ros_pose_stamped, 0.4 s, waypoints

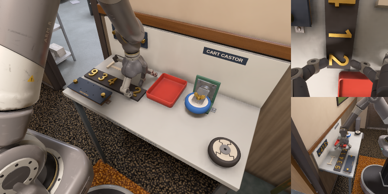R 559 -32 33, 0 0 -100, 98 -22 0, 56, tips 0 -41 164, 30 122 159, 0 38 166, -30 125 157. Base. Camera 26 -304 597, 64 27 -72, 35 -93 -4
pose: {position: {x: 0.5587, y: -0.0324, z: 0.0334}, orientation: {x: -0.780, y: -0.626, z: 0.000, w: 0.001}}
gripper: {position: 0.0557}
thumb: {thumb_x: 0.0000, thumb_y: -0.0407, thumb_z: 0.1642}
index: {index_x: 0.0303, index_y: 0.1219, index_z: 0.1595}
middle: {middle_x: 0.0000, middle_y: 0.0383, middle_z: 0.1660}
ring: {ring_x: -0.0303, ring_y: 0.1247, ring_z: 0.1570}
base: {forward: 0.0000, left: 0.0000, turn_left: 0.000}

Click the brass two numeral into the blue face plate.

pose: {position: {x: 0.5582, y: -0.0324, z: 0.0220}, orientation: {x: -0.780, y: -0.626, z: -0.001, w: 0.000}}
thumb: {thumb_x: 0.0000, thumb_y: -0.0406, thumb_z: 0.1643}
index: {index_x: 0.0303, index_y: 0.1249, index_z: 0.1566}
middle: {middle_x: 0.0000, middle_y: 0.0389, middle_z: 0.1664}
ring: {ring_x: -0.0303, ring_y: 0.1246, ring_z: 0.1571}
